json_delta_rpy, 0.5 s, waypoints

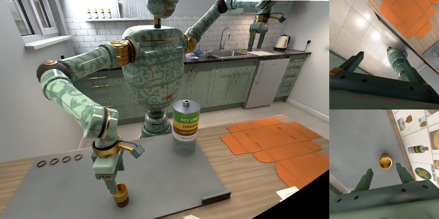R 466 -491 954, 1 1 -100, 77 -64 0, 66. L 424 392 1232, 0 0 -100, 0 -100 0, 110. Base. Camera 781 -557 1366, -66 55 -51, 64 77 -2

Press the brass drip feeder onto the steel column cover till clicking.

{"right": {"position": {"x": 1.1, "y": -3.9, "z": -18.4}, "rotation": {"roll": 0.3, "pitch": 0.1, "yaw": 0.0}}, "left": {"position": {"x": -0.2, "y": 0.8, "z": -0.1}, "rotation": {"roll": -0.1, "pitch": 0.1, "yaw": 0.0}}, "base": {"forward": 0.1, "left": 0.1, "turn_left": 0.0}}
